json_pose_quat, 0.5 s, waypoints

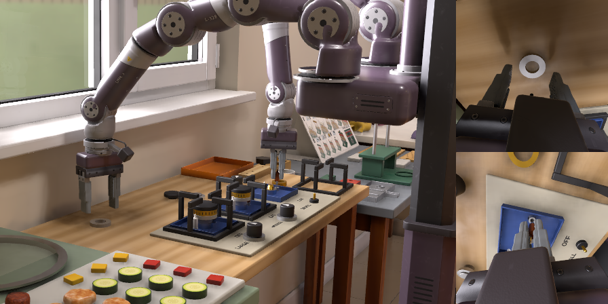R 333 -215 57, -1 0 -100, -91 -41 1, 10. L 560 263 48, -1 0 -100, -37 -93 0, 62. Base. Camera -432 1540 514, 45 -87 -21, -88 -47 3
{"right": {"position": [0.333, -0.215, 0.057], "rotation": [0.002, 0.838, -0.545, -0.003], "gripper": 0.010}, "left": {"position": [0.560, 0.263, 0.048], "rotation": [0.000, 0.982, -0.190, -0.004], "gripper": 0.062}, "base": [0.000, 0.000, 0.000]}

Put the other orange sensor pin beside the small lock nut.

{"right": {"position": [0.333, -0.215, 0.047], "gripper": 0.000}}
